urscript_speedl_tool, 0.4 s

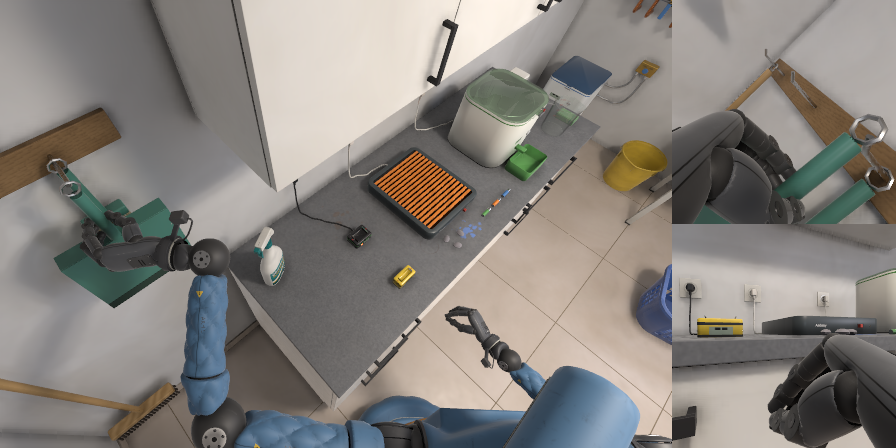R 433 1232 381, -73 58 37, 2 -52 85, 0, tips 16 40 123, 24 51 124, 6 50 124, -13 51 121. L -424 574 350, -70 5 71, 71 5 70, 15, tips 17 -28 124, 25 -60 126, 6 -60 125, -14 -59 120. Camera 1405, 2 85 53, 100 -3 0

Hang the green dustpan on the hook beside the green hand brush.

speedl(in_tool([0.000, 0.000, 0.000, 0.00, 0.00, 0.00]), a=5) # right
rq_move(255) # right
set_thumb([0.000, 0.000, 0.000]) # right
set_index([0.000, 0.001, 0.002]) # right
set_middle([0.000, 0.000, 0.000]) # right
set_ring([0.000, 0.000, 0.000]) # right
speedl(in_tool([-0.006, -0.001, 0.038, 0.01, 0.02, 0.00]), a=5) # left
rq_move(254) # left
set_thumb([0.000, 0.000, 0.000]) # left
set_index([0.000, 0.000, 0.000]) # left
set_middle([0.000, 0.000, 0.000]) # left
set_ring([0.000, 0.000, 0.000]) # left
